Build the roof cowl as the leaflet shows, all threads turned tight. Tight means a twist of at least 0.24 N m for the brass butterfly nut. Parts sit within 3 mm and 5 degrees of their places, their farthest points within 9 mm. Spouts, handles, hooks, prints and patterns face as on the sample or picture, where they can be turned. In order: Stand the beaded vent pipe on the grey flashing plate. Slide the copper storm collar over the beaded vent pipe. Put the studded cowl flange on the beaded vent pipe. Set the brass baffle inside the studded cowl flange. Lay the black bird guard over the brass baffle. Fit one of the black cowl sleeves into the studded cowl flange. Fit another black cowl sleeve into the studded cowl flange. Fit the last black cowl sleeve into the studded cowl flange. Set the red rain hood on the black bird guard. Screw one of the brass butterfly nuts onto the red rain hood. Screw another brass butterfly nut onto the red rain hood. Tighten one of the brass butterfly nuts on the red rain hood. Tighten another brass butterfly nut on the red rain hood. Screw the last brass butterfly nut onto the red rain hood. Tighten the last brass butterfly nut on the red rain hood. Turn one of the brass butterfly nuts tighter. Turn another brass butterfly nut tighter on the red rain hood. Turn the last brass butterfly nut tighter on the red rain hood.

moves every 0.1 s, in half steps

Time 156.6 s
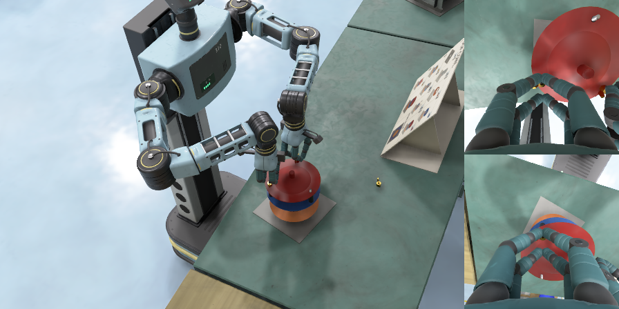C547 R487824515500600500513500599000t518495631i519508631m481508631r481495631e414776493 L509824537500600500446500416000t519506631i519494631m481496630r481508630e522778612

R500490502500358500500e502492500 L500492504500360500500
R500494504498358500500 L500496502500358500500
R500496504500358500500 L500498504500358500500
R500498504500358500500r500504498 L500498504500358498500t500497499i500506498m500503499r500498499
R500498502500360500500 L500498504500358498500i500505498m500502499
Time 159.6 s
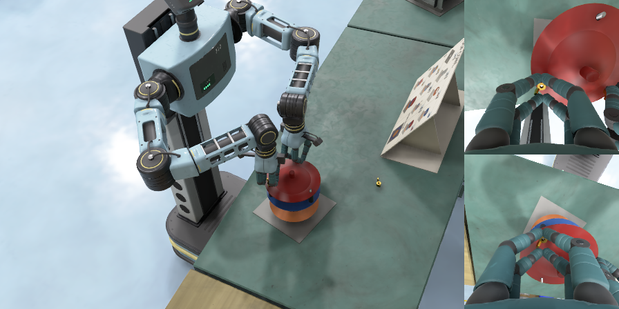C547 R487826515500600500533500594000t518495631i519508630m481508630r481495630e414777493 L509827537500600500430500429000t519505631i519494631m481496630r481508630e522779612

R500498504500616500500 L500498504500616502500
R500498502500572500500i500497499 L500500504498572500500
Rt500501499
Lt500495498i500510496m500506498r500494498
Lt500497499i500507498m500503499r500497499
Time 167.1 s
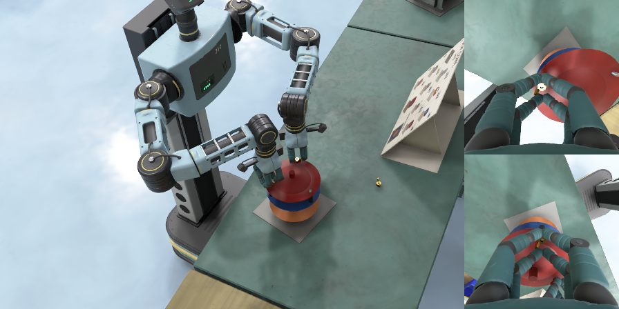C547 R487827515500600500461500592000t518495630i519508630m481508631r481495630e414779493 L509828537500600501497501400000t519505631i519494631m481497630r481508630e522779612

R500498504500642502500 L500500504498642502500
R502498504500642502500 L500500504500642502500i500512495
R502500502500642500500m500497499e504496500 L500500504500640500500
R502500502500634500500 L500500504500634500500
R500498502500594500500 L500498504500594500500
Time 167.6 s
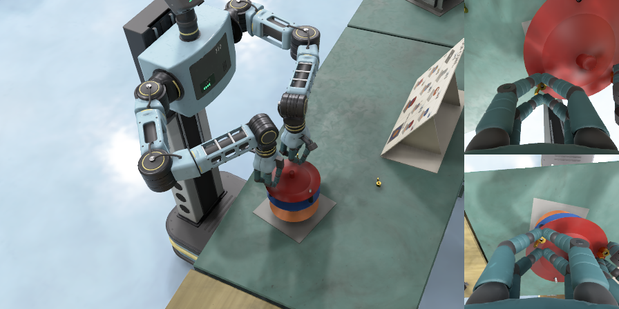C547 R487827515500600500560500580000t518495630i519507630m481508630r481495630e414778493 L509828537500600500413500451000t519505631i519494632m481497630r481508630e522778613

R500498502500550500500 L500498504500552500500
hold
Lt499495498i500509496m500504498r500494498
Ri500498499 Lt499496499i500507497m500502499r500496499
hold
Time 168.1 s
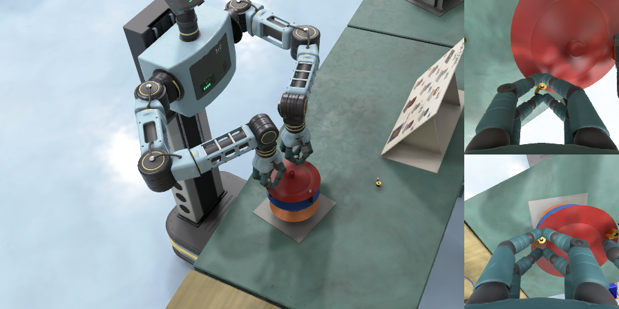C547 R487827515500600500576500565000t518495630i519508630m481508630r481495630e414778493 L509827537500600500404500472000t519506631i519494632m481496630r481508631e522778613

R500496504500476500500 L500496504500474500500m500503499
R500490504500432500500 L500492504500428500500t500495498i500508497m500505499r500495498
R500486504500392500500 L502486504498388500500t500494497i500509496m500506498r500494497
R498482504500370500500 L500482502498366500500t500493497i500510495m500507497r500493497e498502498
R498482504500362500500i500497499 L500482502500358500500t500493497i500511495m500508496r500492496e496506498
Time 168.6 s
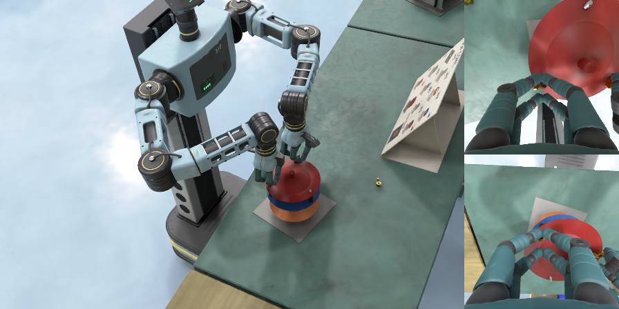C547 R487825516500600500534500594000t518495630i519508630m481508630r481495630e415778493 L509826537500600500431500427000t519505631i519494632m481496631r481508631e522777613

R500486504500360500500 L500486502500356500500t500492496i500512494m500509495r500491496
R500490504500360500500 L500490504500356500500t500496498i500507497m500504498r500496498
R500494504500360500500 L500494504500356500500m500503498
R500496504498360500500 L500498504500356500500t500497498i500506497r500497498
R500498502498360500500 L500500502500356500500
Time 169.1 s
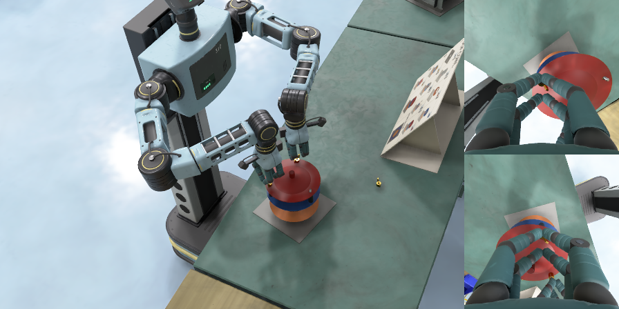C547 R487823516500600500436499577000t518495630i519508630m481508630r481495630e415778493 L509824537500600500530500405000t519506631i519494632m481495630r481508630e522778613

R500500502500360500500e502498500 L498500502500356500500m500503499
R498500502500360500500 L498498502500356500500m500503499
R498498504500360500500m500496499r500503499 L498498504500356500500t500497499
R500498504500360500500 L500498504500358500500
R500502504500360500500 L500502504500358500500i500505498
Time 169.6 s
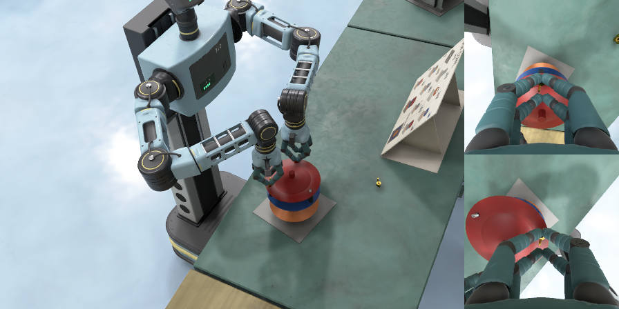C547 R487823516500600500401500485000t518495630i519508630m481508630r481495630e415778493 L509824537500600500598500480000t519506631i519494631m481495630r481509630e522779612

R500510502500362500500 L500510504500356500500
R500516502500362500500 L500516504500356500500
R500518502500360500500e500504500 L500518502500356500500t500497499
R500516504500408500500e500502500 L500516502500406500500i500505497
R498510504500496500500e500502500 L500512504500496500500t500498498
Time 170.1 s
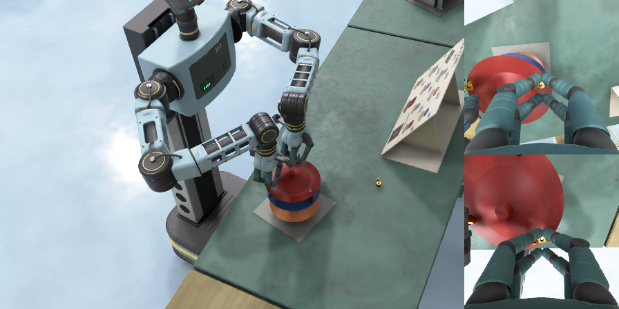C547 R487826516500600500457500410000t518495630i519508630m481508630r481494630e415779493 L509827537500600500570500572000t519506631i519494631m481495630r481509630e522781612

R498504504500578498500e498502500 L500506504500580500500
R500502502500622498500i500496499 L500502504500626500500i500504498
R500500502500636500500 L498498502500640500500
R500498502500638500500 L498498502500642500500
R500498502500640500500 L500498504500644500500
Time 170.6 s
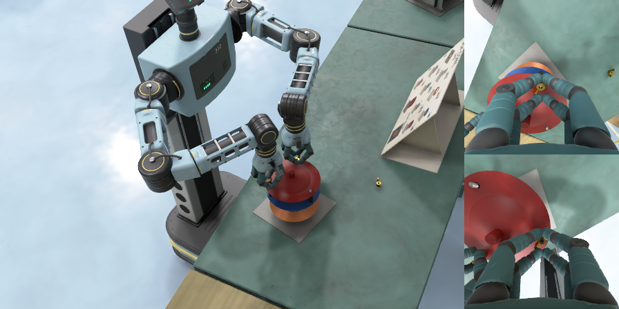C547 R487827516500600500407500464000t518495630i519507630m481508630r481495630e414779493 L509828537500600500600500502000t519507630i519494631m481496630r481509630e522780612

R500498504500640500500e504494500 L500498504500644500500t500494498i500509496m500507497r500492497
R500498504500640500500 L500498504500644500500t500493498i500510496m500508497r500491497
R500498504500640500500 L500498504500644500500
R500498504500640500500 L500498504500644500500i500511496
R500498504500640500500 L500500504500644500500t500493497i500511495m500508496
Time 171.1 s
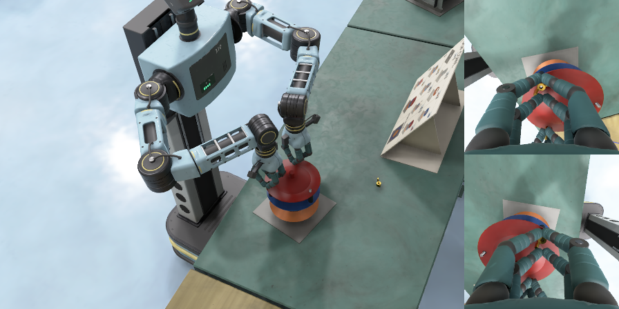C547 R487827516500600500421500562000t518494630i519507630m481508631r481495630e414779493 L509828537500600500550500414000t519506631i519494631m481497630r481508631e522779613

R500498504500638500500 L500500504500644500500
R500500504500638502500 L500500504500644502500r500491496
R500500504500640500500 L500498504500642502500
R500498504500640500500i500498498 L502498504500642500500t500492497i500512495
R500498502500640500500e502498500 L502498504498644500500
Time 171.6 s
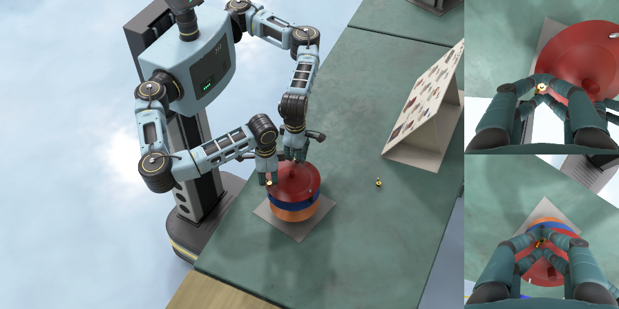C547 R487827516500600500512500599000t518494630i519507630m481508631r481495630e414780493 L509828537500600500449500414000t519506631i519494631m481497630r481508631e522778613

R500498502500640500500i500498499 L500500504498644500500
R502496502500590500500 L500496504500594500500
R502490502500502500500 L500492504500504500500
R500484502500422500500 L500486504500422500500
R500482504500376500500 L500482502500378500500t500493498i500511495m500507497r500492497e496502498
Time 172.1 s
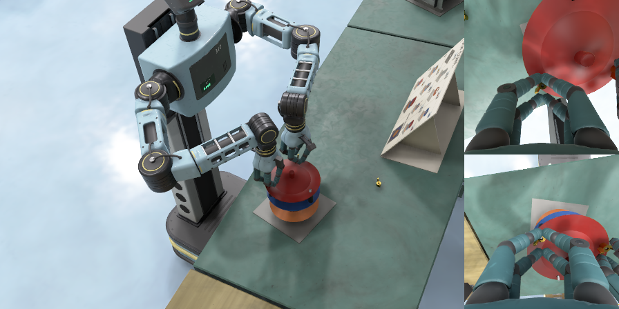C547 R487826516500600500550500587000t518494630i519508630m481508631r481495630e415779493 L509827537500600500419500442000t519505631i519494632m481497630r481508631e522777613

R498482504500362500500 L500482504500362500500t500493497i500512494m500508496r500491496
R498486504500358500500e504490500 L498484504500360500500
R500490502500358500500 L500490504500358500500
R500494502498358500500 L500494502500358500500
R500498504498358500500 L500498502500358500500
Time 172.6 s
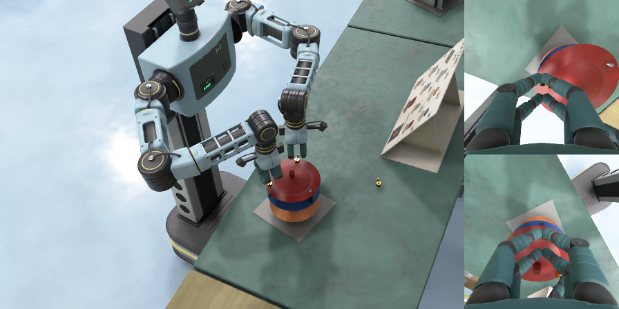C547 R487823516500600501451500587000t518494630i519508630m481508631r481495630e415778493 L509824537500600500508500400000t519505631i519494632m481496630r481508631e522777613

R500498504500358500500 L500498502500358500500t500496498i500507497m500503498r500496498
R500498504500360500500 L500500504500358498500t500497498i500506497
R500498502500360500500 L500500504500358498500e496510496
R500498504500358500500i500497499 L498500504500358500500m500503498
R500498504500358500500 L498498504500360500500m500503499r500497499
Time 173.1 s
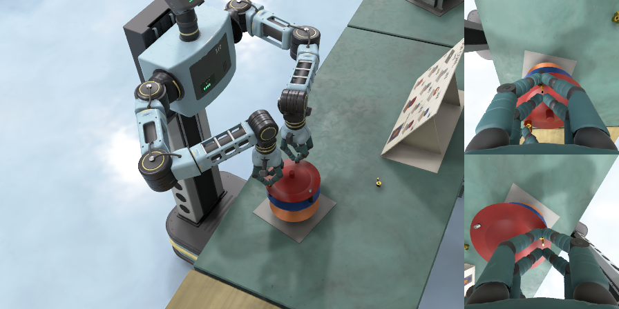C547 R487823516500600500400500502000t518494630i519508630m481508631r481495630e415779493 L509824537500600500590500457000t519506631i519494631m481495630r481508630e522778612

R498502504500358500500e502494500 L500502502500360500500t500497499
R498510502500358500500 L500508502500358500500i500505498
R498516502500358498500 L500516502500358500500
R500518502500358498500 L498518504500358500500
R500516502500408500500 L500516504500408500500i500505497
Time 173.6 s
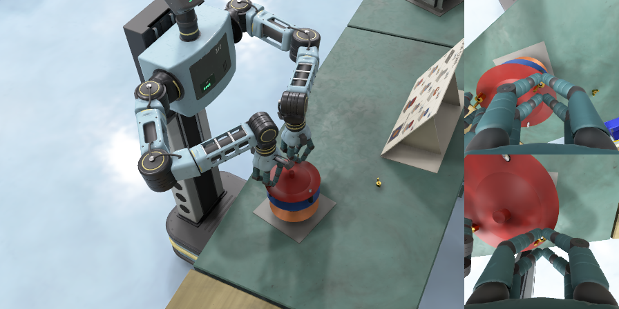C547 R487826516500600500449500414000t518494630i519508630m481508631r481495630e414779493 L509826537500600500582500557000t519506631i519494631m481495630r481509631e522780612

R500510502500498500500 L500510504498498500500t500497498
R500506504500578500500 L500506504498578500500
R500502504498624500500 L500502504500624500500t500498499i500505498
R500500504498638500500 L500500504500638500500
R500498502498640500500t500503500 L500500502500640500500t500496499i500507497m500505498r500494498
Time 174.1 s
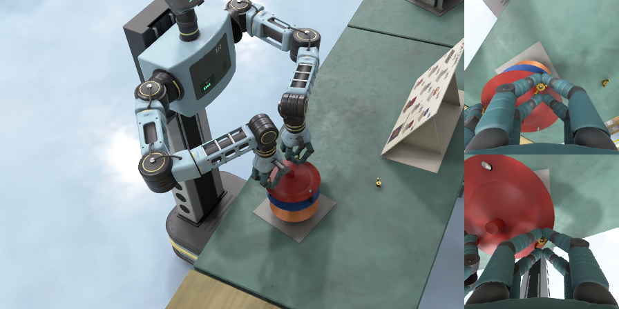C547 R487827516500600500419500442000t518494630i519508630m481508631r481495630e415780493 L509828537500600500598500519000t519506631i519493631m481496630r481509631e522780613

R500498502500642500500e502496500 L500498502500640500500t500494497i500511495m500508496r500491496
R500498502500642500500t500503499m500497498 L500498504500642500500t500493497m500508496
R500498502500642500500r500502499 L500498504500642500500
R500498504500642500500 L500500504500642500500i500511495
R500498504500642500500 L500500504500642500500
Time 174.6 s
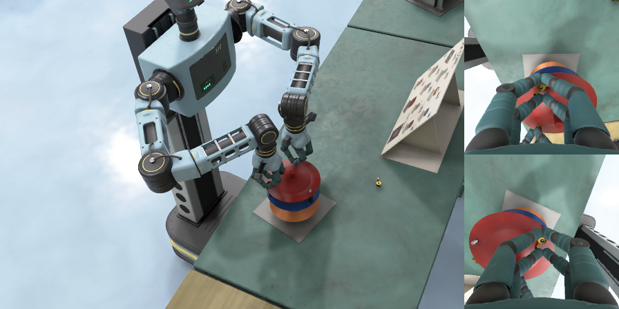C547 R487827516500600500409500541000t518495630i519508631m481508630r481495630e414780493 L509828537500600500565500424000t519505630i519494631m481496630r481508630e522779613

R500498504500642500500m500497499 L500500504500642500500
R500500504500642500500 L500498504498642500500t500493497i500512495r500491496
R500500504500642500500e502498500 L500498504498642500500
R500498504500642500500 L500498504500642500500
R502498504500642500500t500502499 L502500504500642500500
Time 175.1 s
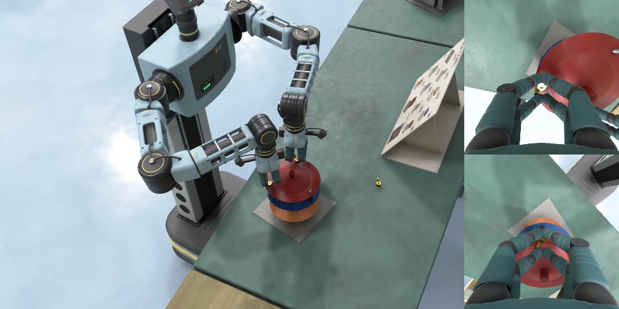C547 R487827516500600500491500600000t518495630i519508630m481508630r481495630e414780493 L509828537500600500467500406000t519506630i519494631m481497630r481508630e522778613

R502498502500642500500 L502500504500642500500t500492498m500508497
R502500502500642500500r500503499 L500500504500642502500
R500500502500616500500 L500500504500616502500
R500500502500572500500 L500500504500572500500
hold
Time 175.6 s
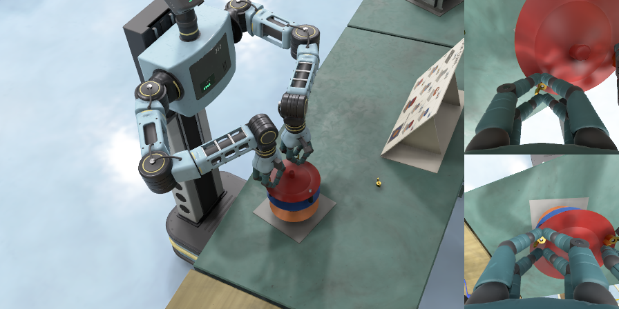C547 R487827516500600500572500569000t518495631i519508630m481508630r481495630e414781493 L509828537500600500405500467000t519505631i519494632m481496630r481508630e522777613

Rt500502499m500496499 Lt499494497i500511495m500506497r500492497
Lt499495498i500510496m500505498r500494498
Li500509497m500504498r500495498
R500498504500492500500 L500498504500492500500i500510495m500506497r500493497
R500494504500454500500 L500494502500454500500t500494497i500511495m500507497r500492497
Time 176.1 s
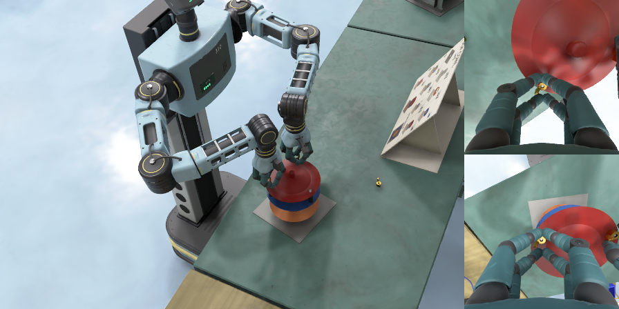C547 R487827516500600500574500567000t518495630i519508630m481508631r481495630e414781493 L509828537500600500404500470000t519505631i519493632m481496630r481508631e522777613

R500488504500410500500 L500488502500408500500t500493496i500512494m500508496r500491496
R500482504500378500500e504488500 L500482502498374500500i500513494e498502496
R500480504498366500500 L500480504498362500500r500491496
R500482502498362500500 L500484504500358500500t500493497m500508496
R500488502498360500500 L500488504500356500500
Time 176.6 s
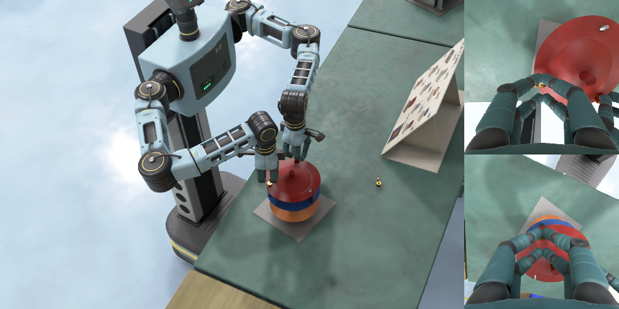C547 R487824516500600500503500600000t518495630i519508630m481508631r481495630e415779493 L509825537500600500458500409000t519505631i519494632m481496630r481508631e522777613

R500492502500360500500 L500494502500356500500
R500496504500360500500 L500496502500356500500t500496498i500507497m500503498r500496498
R498498504500360500500 L500498502500356500500
R498500504498360500500t500501499 L500498504500356500500t500497498i500506497
R498498502498360500500 L498498504500356500500
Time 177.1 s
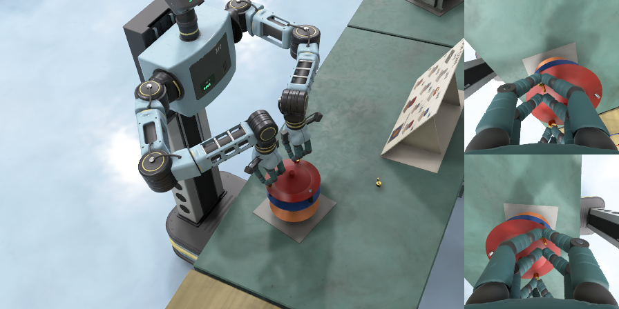C547 R487823516500600501415500553000t518495630i519508630m481508631r481495630e415779493 L510824537500600500559500419000t519506631i519494632m481496630r481508630e522777613

R500498502498360500500e504492500 L498498504500358500500m500503499
R500498502500360500500 L500500504500358500500t500497499r500497499
R500500504500362500500t500502499 L500500504500358500500
R500506504500362500500 L500506504500356500500i500505498e497512494
R500512504500360500500 L500512502500356500500
